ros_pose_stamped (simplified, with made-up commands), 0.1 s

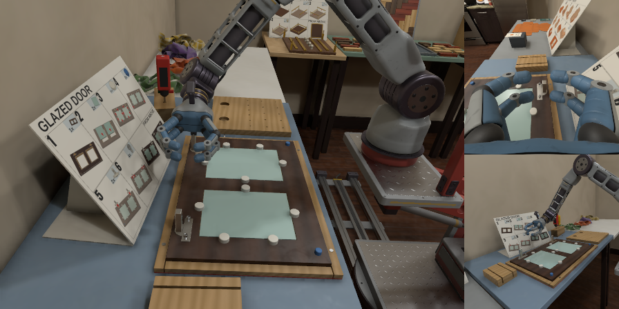R 873 280 980, 3 94 -34, 100 -3 0, 26, tips 18 -21 130, 18 20 131, -18 21 131, -18 -20 130. Base. Camera 800 875 1356, -3 -85 -53, -100 0 5
pose: {position: {x: 0.8733, y: 0.2804, z: 0.9798}, orientation: {x: -0.589, y: -0.568, z: -0.411, w: 0.400}}
gripper: {position: 0.0259}
thumb: {thumb_x: 0.0183, thumb_y: -0.0215, thumb_z: 0.1303}
index: {index_x: 0.0184, index_y: 0.0205, index_z: 0.1308}
middle: {middle_x: -0.0184, middle_y: 0.0205, middle_z: 0.1306}
ring: {ring_x: -0.0184, ring_y: -0.0205, ring_z: 0.1305}
base: {forward: 0.0000, left: 0.0000, turn_left: 0.000}

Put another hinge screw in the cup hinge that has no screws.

pose: {position: {x: 0.8777, y: 0.2396, z: 1.0033}, orientation: {x: -0.565, y: -0.632, z: -0.353, w: 0.397}}
gripper: {position: 0.0265}
thumb: {thumb_x: 0.0183, thumb_y: -0.0208, thumb_z: 0.1303}
index: {index_x: 0.0184, index_y: 0.0204, index_z: 0.1307}
middle: {middle_x: -0.0184, middle_y: 0.0205, middle_z: 0.1305}
ring: {ring_x: -0.0184, ring_y: -0.0204, ring_z: 0.1304}
base: {forward: 0.0000, left: 0.0001, turn_left: 0.000}
